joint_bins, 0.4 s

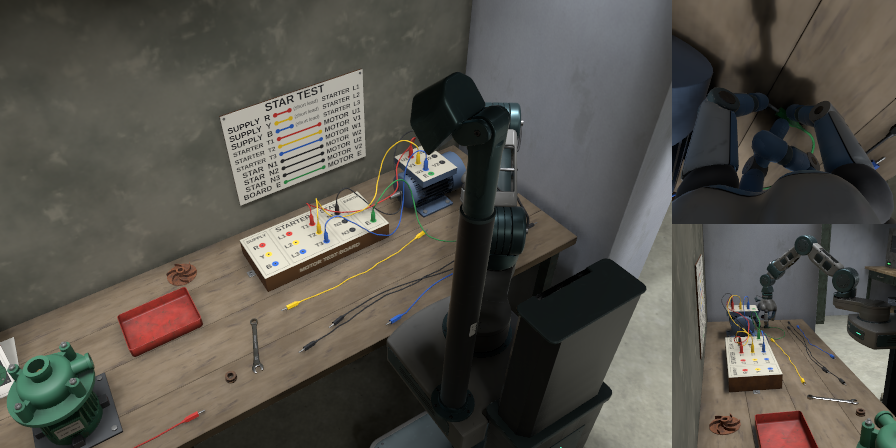R joints 51 -14 47 92 0 40 156, 515 -390 780, 2 -1 -100, -97 23 -2, 0, tips 0 -41 158, 18 0 160, 0 -24 98, -4 0 152. Torso joints 571. Base. Camera -532 624 2006, 67 -32 -67, -49 -87 -7

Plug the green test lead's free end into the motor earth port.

128 128 128 128 128 128 128 0 128 129 127 129 128 127 128 128 128 128 128 127 128 128 128 128
